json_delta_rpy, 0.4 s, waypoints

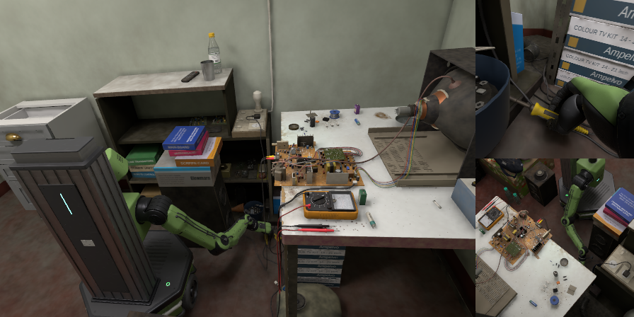R 452 -591 34, 37 -2 -93, 4 -100 4, 14, tips 15 29 124, 23 58 125, 7 59 125, -10 40 60. Camera -804 -710 1380, 83 16 -53, 12 -99 -10

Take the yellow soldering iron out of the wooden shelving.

{"arm": {"position": {"x": -7.1, "y": -1.5, "z": 10.2}, "rotation": {"roll": -0.8, "pitch": -0.1, "yaw": -0.8}, "grip": 0.00, "thumb": {"thumb_x": 1.0, "thumb_y": 16.5, "thumb_z": -4.5}, "index": {"index_x": -1.0, "index_y": -9.0, "index_z": -3.0}, "middle": {"middle_x": -0.5, "middle_y": -7.5, "middle_z": -3.1}, "ring": {"ring_x": 0.0, "ring_y": 1.1, "ring_z": -3.5}}}
